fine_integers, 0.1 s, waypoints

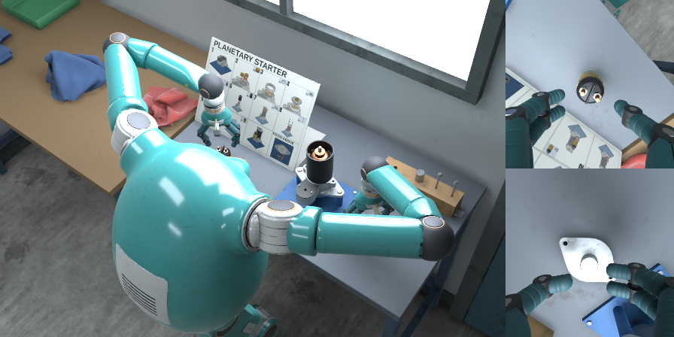R 361 -293 56, 0 1 -100, -77 64 0, 37, tips 0 -28 130, 12 26 130, -12 26 131. L 308 210 121, 1 0 -100, -65 76 0, 62, tips 0 40 146, 12 -39 147, -12 -39 147. Base. Camera -500 -706 1465, 45 44 -78, 63 -77 -8
36139,-29254,5631,-13271,28427,105,3706,0,-2798,12967,1151,2590,13031,-1152,2647,13062,30816,21033,12112,-10871,29398,31,6195,0,3996,14580,1152,-3894,14650,-1151,-3924,14657,0,0,0

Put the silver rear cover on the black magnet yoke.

36209,-29298,4822,-13256,28406,87,3784,0,-2815,12952,1152,2649,13048,-1151,2678,13066,30831,20992,12153,-10992,29352,26,6255,0,4026,14583,1151,-3930,14653,-1151,-3991,14664,2,-6,1
